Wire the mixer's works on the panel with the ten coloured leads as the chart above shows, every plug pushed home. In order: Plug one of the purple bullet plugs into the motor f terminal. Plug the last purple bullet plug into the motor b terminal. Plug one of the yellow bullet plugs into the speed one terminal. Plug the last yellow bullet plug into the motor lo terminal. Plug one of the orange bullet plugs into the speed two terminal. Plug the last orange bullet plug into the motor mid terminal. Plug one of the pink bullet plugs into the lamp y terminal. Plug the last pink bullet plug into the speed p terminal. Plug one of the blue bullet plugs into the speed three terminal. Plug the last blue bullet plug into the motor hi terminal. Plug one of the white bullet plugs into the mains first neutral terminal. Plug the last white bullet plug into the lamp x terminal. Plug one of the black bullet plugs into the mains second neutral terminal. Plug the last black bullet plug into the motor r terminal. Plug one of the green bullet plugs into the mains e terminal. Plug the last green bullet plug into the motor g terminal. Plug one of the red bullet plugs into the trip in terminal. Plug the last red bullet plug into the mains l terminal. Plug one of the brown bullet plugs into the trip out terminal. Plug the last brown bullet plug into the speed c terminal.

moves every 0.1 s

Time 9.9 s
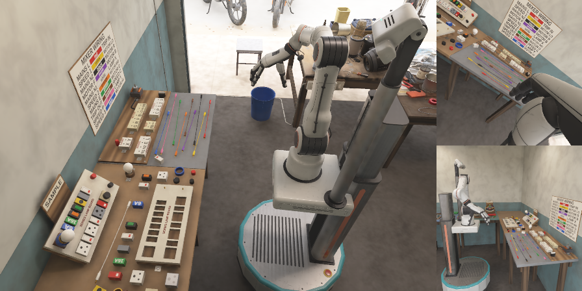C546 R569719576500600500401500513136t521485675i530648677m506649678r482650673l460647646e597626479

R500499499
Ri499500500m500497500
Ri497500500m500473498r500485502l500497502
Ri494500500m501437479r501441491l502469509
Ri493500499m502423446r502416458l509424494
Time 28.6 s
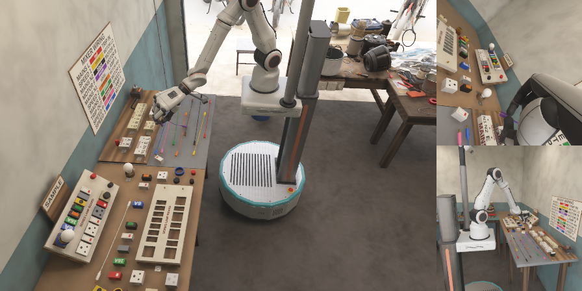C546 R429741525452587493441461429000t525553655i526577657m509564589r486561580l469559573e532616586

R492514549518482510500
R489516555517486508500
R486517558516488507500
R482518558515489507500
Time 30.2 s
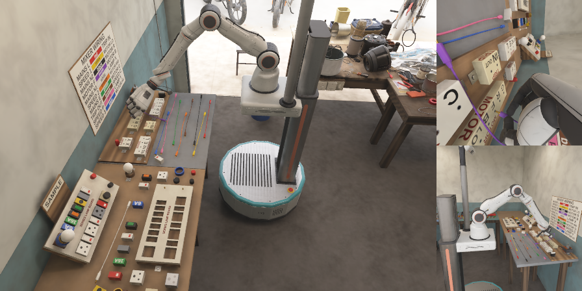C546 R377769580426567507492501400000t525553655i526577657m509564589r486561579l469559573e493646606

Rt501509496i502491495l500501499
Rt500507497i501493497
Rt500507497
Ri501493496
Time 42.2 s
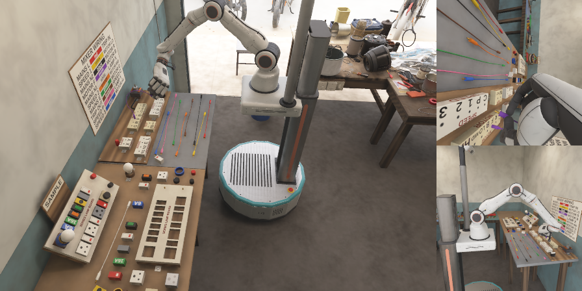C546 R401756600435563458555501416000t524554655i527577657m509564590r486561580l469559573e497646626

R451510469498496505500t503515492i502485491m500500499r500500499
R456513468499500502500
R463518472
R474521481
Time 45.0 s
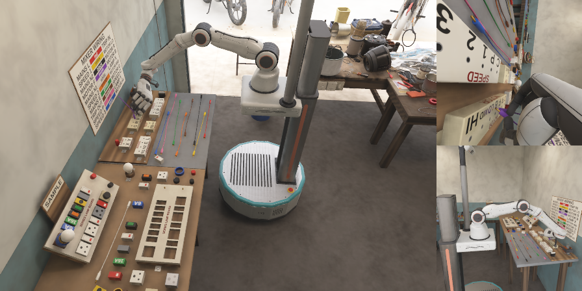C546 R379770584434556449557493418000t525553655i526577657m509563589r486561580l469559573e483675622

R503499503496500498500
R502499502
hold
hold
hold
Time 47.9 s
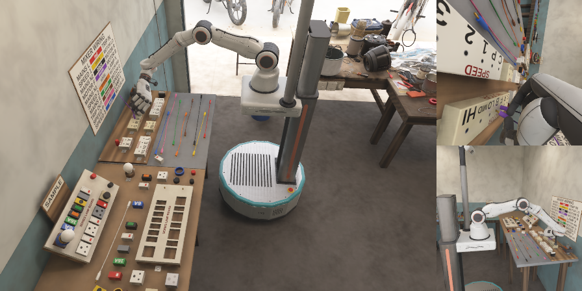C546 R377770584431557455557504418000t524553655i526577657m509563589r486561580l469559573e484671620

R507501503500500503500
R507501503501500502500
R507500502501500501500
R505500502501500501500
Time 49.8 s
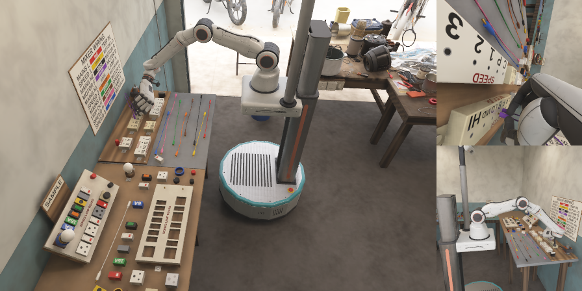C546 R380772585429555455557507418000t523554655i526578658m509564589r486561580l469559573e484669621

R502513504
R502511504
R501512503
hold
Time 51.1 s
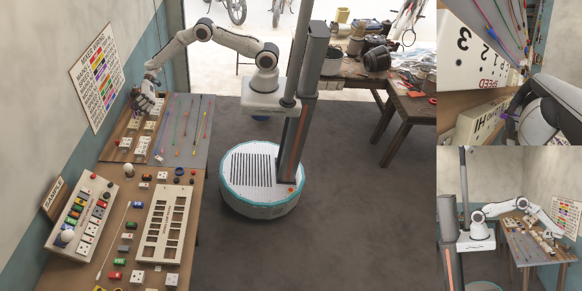C546 R382772588429555456557507418000t521553654i526581659m509564589r486561580l469559573e485668622

R532480514t501494500i499507499m500499504r500499502l500499502
R541474515499500499500t502493500i499508498m500499508r500498506l500499504
R542474509496505496500t502495500i499505498m500499508r500498505l501498504
R538479502493512493500t502498500i500502499m500500509r500498509l501498508
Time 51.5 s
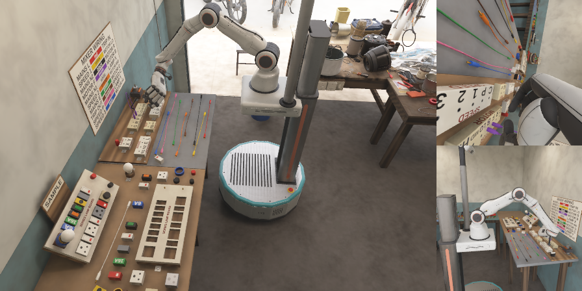C546 R399762592428556458551502414008t523546654i525588657m509563597r486559585l469557577e493651625

R532484496490518490500m500500503l501499505
R527488494488522488500m500500503r500499507l500500504
R524490492488524487500i500499500m500500503r500500503l501500502
R523491490488524487500r500500502l501500502
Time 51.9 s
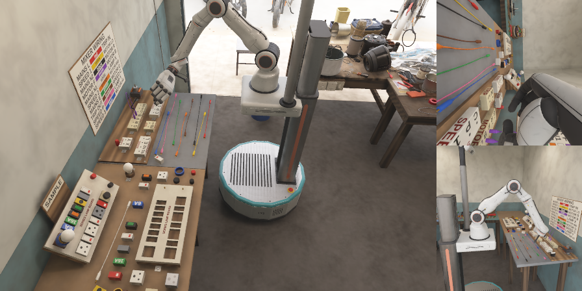C546 R410757590427563474517480404008t524546654i525588657m509563602r486558593l469556582e503637623

R523492488488524487500m500500503r500500501l501500502
R523493487488524487500m500500502l500499502
R525493483489524487500m500499502
R526494480490523487500
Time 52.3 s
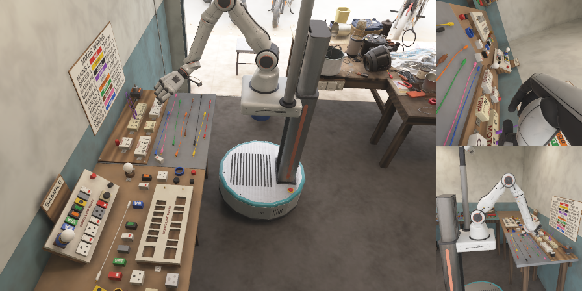C546 R421755584434574488476463410008t524546654i525588657m509562605r486557593l469555584e512627615

R527496477489523486500
R529497474489524485500l501500500
R531498470489523485500
R531499466489522486500
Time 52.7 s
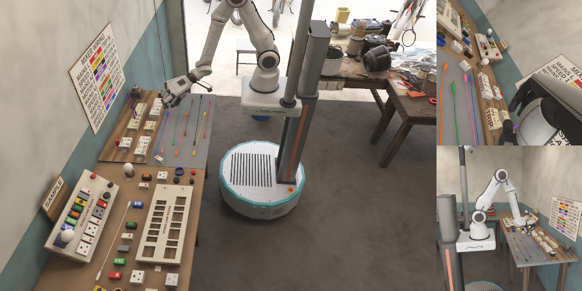C546 R434755572450586494437459434008t524546654i525588657m509562605r486557593l470555584e523618604

R527501462489522486500
R522502459489521487500
R521504456488520486500
R524506456487519486500
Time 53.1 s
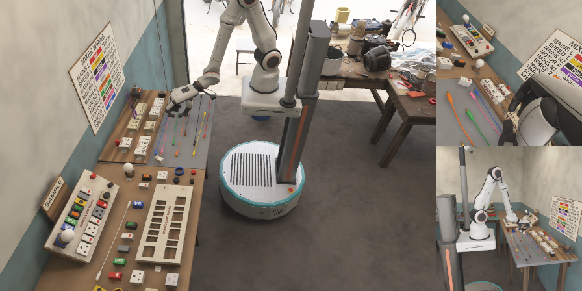C546 R445758553468594491412467465008t524546654i525588657m509562605r486557593l470555584e532615591

R530508457486519485500
R536511459486520484500
R540513464486520483500
R542516469488519483500
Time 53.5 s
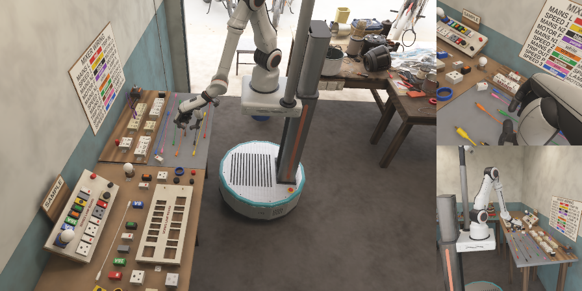C546 R460762536484596478402483496008t524546654i525588657m509562605r486557593l470555584e538614582

R535519472490515486500
R524522475493511490500
R513521484497506494500
R506517492499501498500
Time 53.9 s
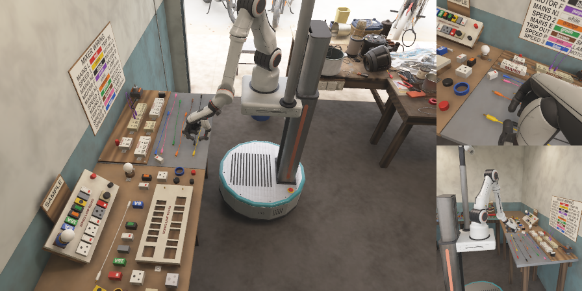C546 R473773524495595470401499515008t524546654i525588657m509562605r486557593l470555584e537618572

R502509499
R500502501
hold
hold
hold
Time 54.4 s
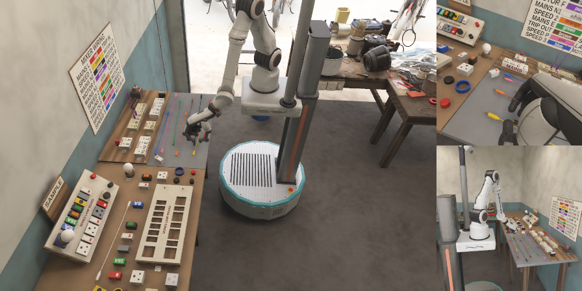C546 R473774524495595470401500514008t524546654i525588657m509562605r486557593l470555584e536619570

hold
R500500501
R500500502
hold
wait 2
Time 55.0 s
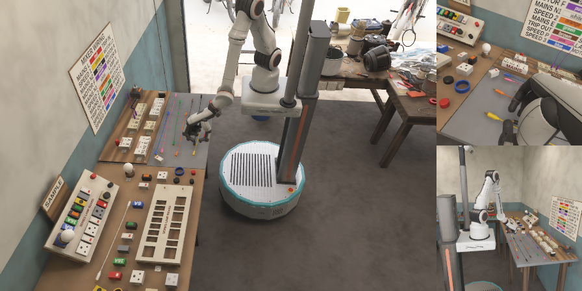C546 R473774524495595469401500514008t524546654i525588657m509562605r486557593l470555584e536619570

R497507495
R493515488
R491523485
R492526486
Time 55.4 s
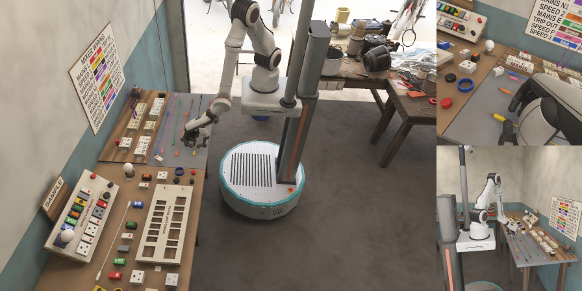C546 R470781519495595470401500514008t524546654i525588657m509562605r486557593l470555584e531624564

R495524491
R498517497
R500508500
hold
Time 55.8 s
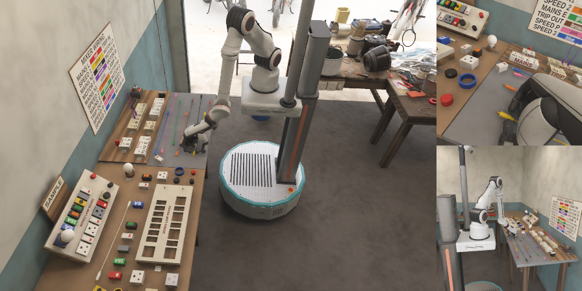C546 R468788517495595469401500514007t524546654i525587656m509562605r486557593l470555584e526631559

Rt500499501
hold
Rt500501501i500498501
Rt500504501i500496501
hold
Ri500495501
Rt500503500i501495500
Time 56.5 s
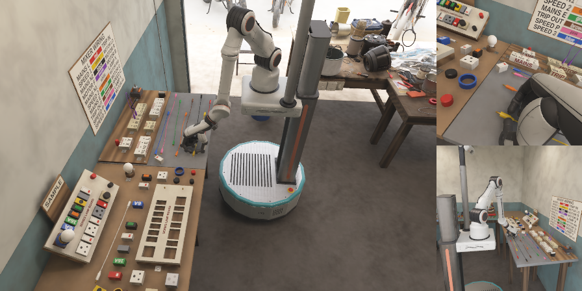C546 R468788517495595469401499514001t525550654i525583656m509562605r486557593l470555584e526631558

R502502502i501495500
Rt500503500i501495500
Rt499498501i499500501
Rt499500500i500499499
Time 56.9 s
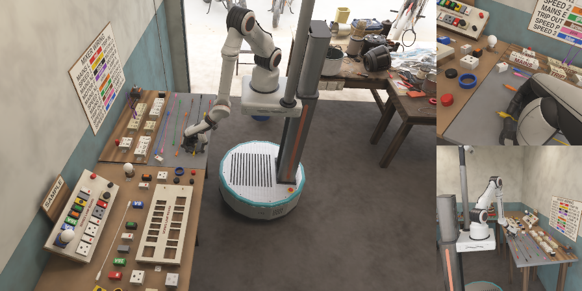C546 R468788517495595469401499514000t525551654i526579657m509562605r486557593l470555584e526631558

Rt500502499i500498498m500500497r500500497l500501497
R501501502m500499495r500500496l501500496
R501499501t500503500i500497499r500500496l501500496
R501496501m500500496r500500496l500501497
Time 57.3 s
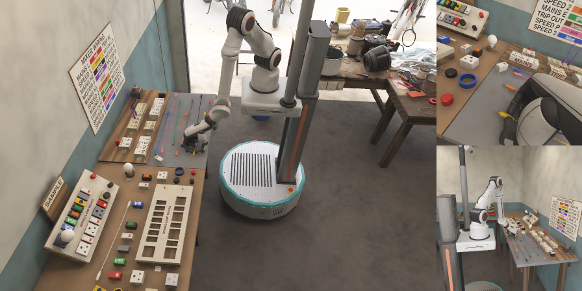C546 R468788517495595469401500514000t525551653i526578656m509561601r486557590l470556581e526631558

R501493501m500501497r500501496
R501491501t500503499i501497499m500501497l500501497
R500489501t500502499m500500496r499501497l500501497
R500487501m500501496r499501497
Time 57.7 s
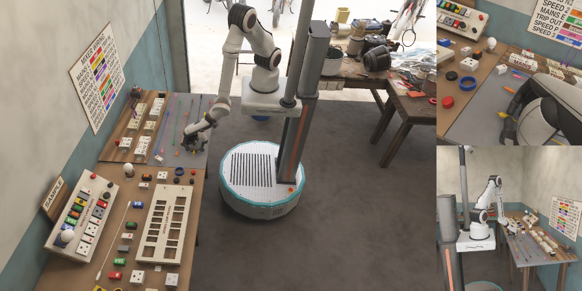C546 R469785517495595469401500514000t525552654i526578656m509562597r486558586l470557578e528628561

R501485501i500498499
R501484501r500501499
R501490500
hold
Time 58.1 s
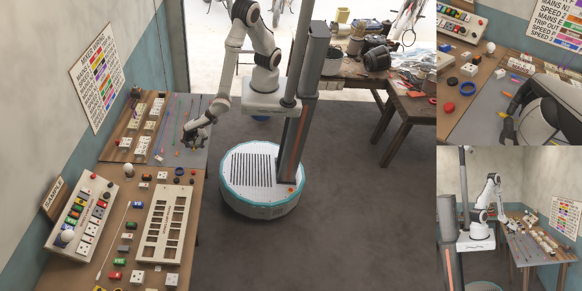C546 R469779517495595469401500514000t525552654i526578656m509563594r486559584l469558576e531624564

hold
hold
R498491505501496502500t500503499i500497499
R495484510503492504500t500506498i501495498m500500499r500501499l501500499
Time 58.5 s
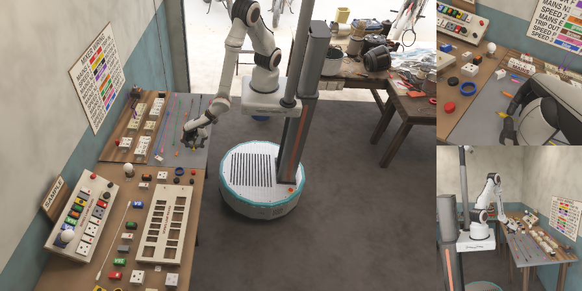C546 R469779517495595470401499513000t525552654i526578656m509563594r486559584l469558576e532623565

R490480520507486507500t500506497m500500497r500501497l501501498
R485480530511479511500t501508496i502493496m500501497l500501497
R479481540514476513500t501509496i502491496m500501497r499501497
R476485546515477513500t501510495i502490495
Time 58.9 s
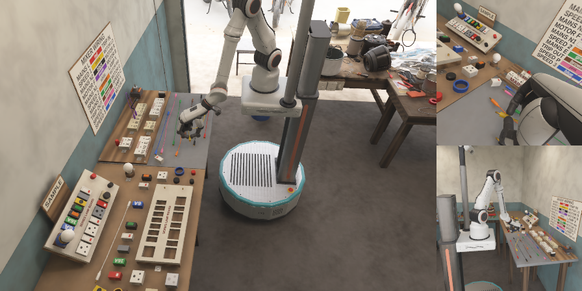C546 R461770530487598483403484482000t525553654i527577656m509564591r486560581l469559573e532618576

R474488550516477513500t501512494i501489494
R473491552516477514500t501513494i501488493m500500499r500501499
R472492552516478514500t501514493i502487492
R472494553517479513500t502515493i503486493
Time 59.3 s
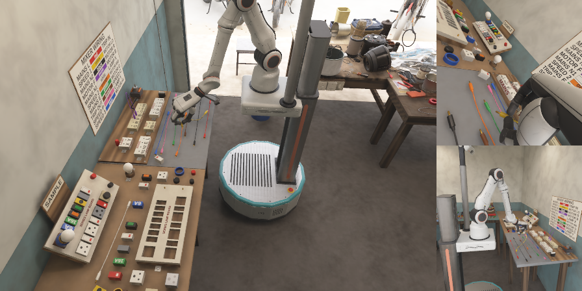C546 R450766551472596499418475449000t525553654i526577657m509564590r485561580l469559573e529617589

R471495553517479513500i503486492
R470496553517478514500
R470497551516478514500
R471498549516478513500
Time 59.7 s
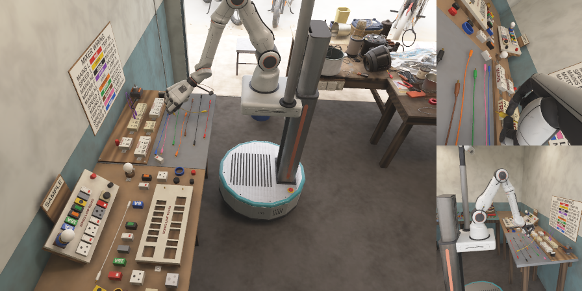C546 R435763575451586510445478419000t525553655i528577657m509564589r486561580l469559573e522619602

R471499545516477513500
R470500542516477513500
R468501540515480512500
R465502538512484510500
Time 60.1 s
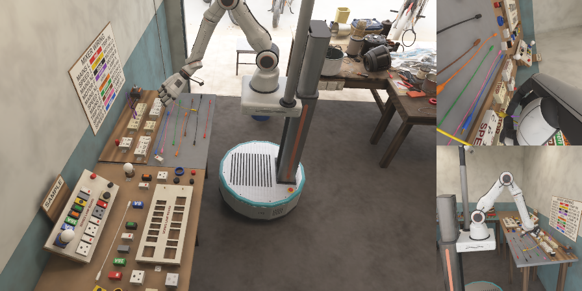C546 R421762595431572509480493402000t525553655i528577657m509564589r486561580l469559573e514625614

R463506533507491505500
R464510527
R475513515
R488514505
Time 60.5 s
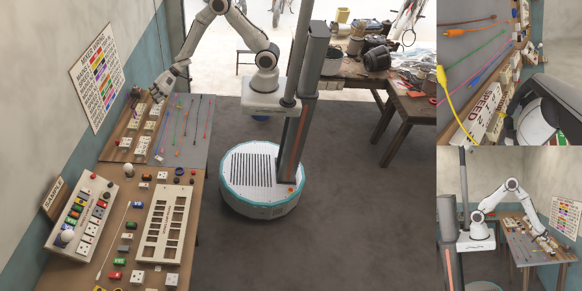C546 R404767609426567506492501400000t525553655i528577657m509564589r486561580l469559573e505634621

R497508500500501501500
hold
Rt501513493i501487493l500501499
Rt501509496i500492496m500500499r500501499
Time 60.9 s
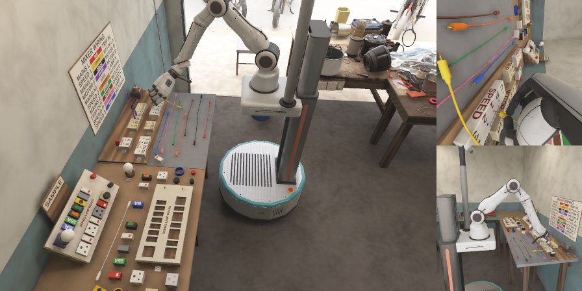C546 R403769609425566507491501400000t525553655i527577657m509564589r486561580l469559573e504636622

Rt501507497i501494497
Rl501500500
R501499499
hold
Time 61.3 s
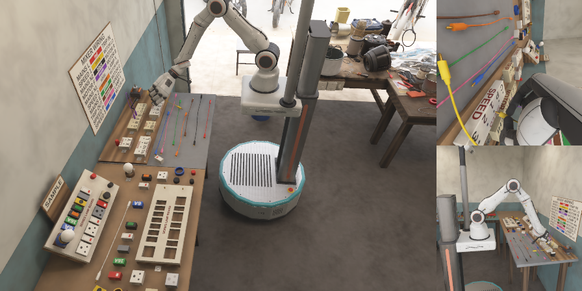C546 R403769609425566507491501400000t525553655i527577657m510564588r486562579l469560572e504636621

hold
hold
R499501499
R497503499
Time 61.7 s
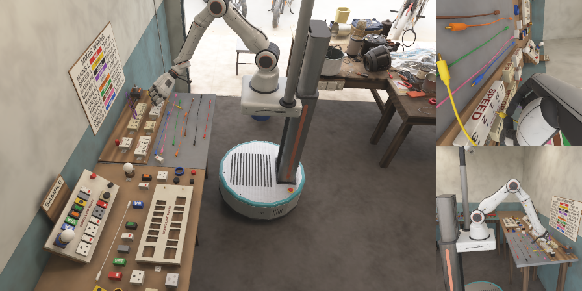C546 R402769608425566507491501400000t525553655i527577657m510564588r486562579l469560572e503636621

R496503499
R497503498
R498503498
R499502499
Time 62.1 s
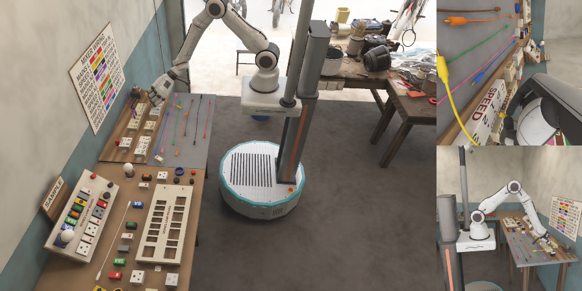C546 R400771607425566507491501400000t525553655i527577657m510564588r486562579l469560572e502638621

R502502501t502509495i501492495m500500501
R504501502t502510495i501490495
R505501503t502511494i501489494
R504499502t502511495i501490495
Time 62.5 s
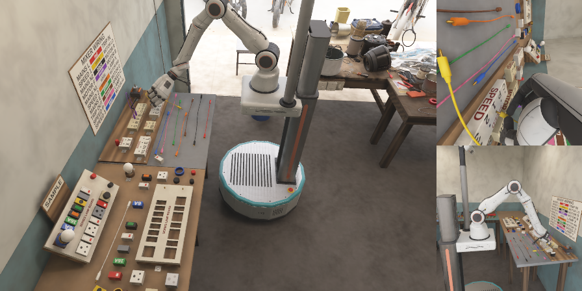C546 R401771608425566507491501400000t525553655i526577657m510564589r486562579l469560572e502638621

R505499501500500502500t502512494i502489494
R506499500500500503500t503513493i503488493
R507500499499500504500t503514492i503487492
R507500499499500506500t503515492i503486491
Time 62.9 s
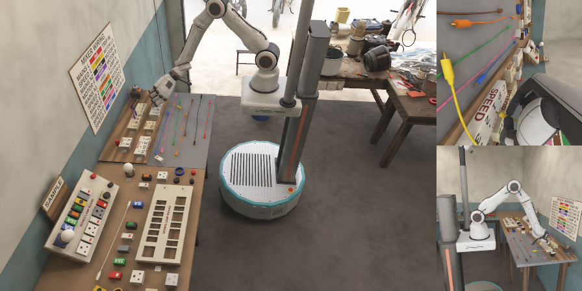C546 R403771608423563507491500400000t525553654i528577657m510564589r486562579l469560572e502638622

R507501500499500507500
R506501500498500507500
R506500501498500505500
R506500501
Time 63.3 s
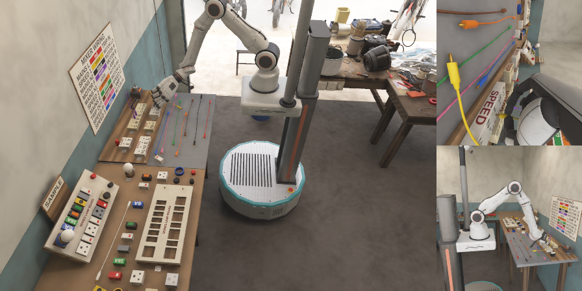C546 R404770607417556505492497400000t524553654i531577658m510564589r486562579l469560572e501640623

R504500501499500501500
hold
hold
hold
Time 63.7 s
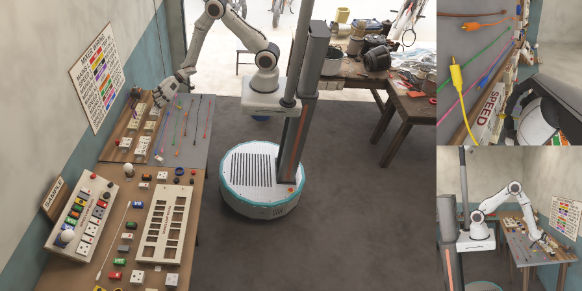C546 R405770607417555505492496400000t524553654i531577658m510564589r486562579l469560572e501640624

R501500502t506522488i500478485r500499501l501499501
R501501502t507529482i501472479
R501503502
R502505501t507528483i505473481r499501499l500501499
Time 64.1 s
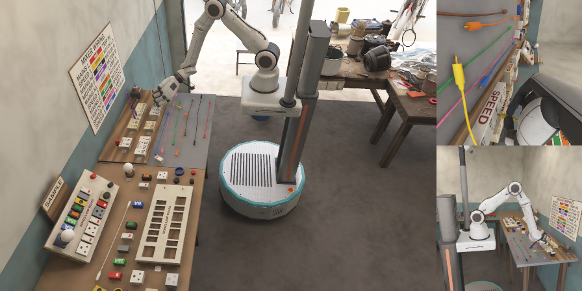C546 R405771608417555505492496400000t525553655i526577658m510564589r486561580l469559573e501640624

R503507501t507531481i507472479
R503509501
R504510501
R504511501
